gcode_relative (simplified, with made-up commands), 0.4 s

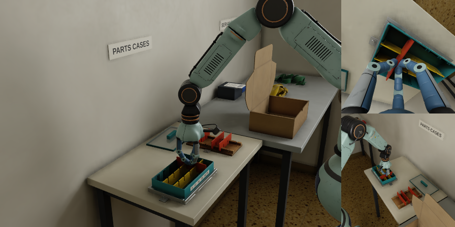R 451 195 60, 0 1 -100, 0 100 1, 0, tips 0 -9 146, 5 4 146, -5 4 146. Base. Camera -63 1074 626, 52 -78 -35, -84 -55 -3

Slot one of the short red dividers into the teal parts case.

G91 G1 X0.0 Y0.5 Z-9.3 A0.0 B0.0 C0.0 S30.5
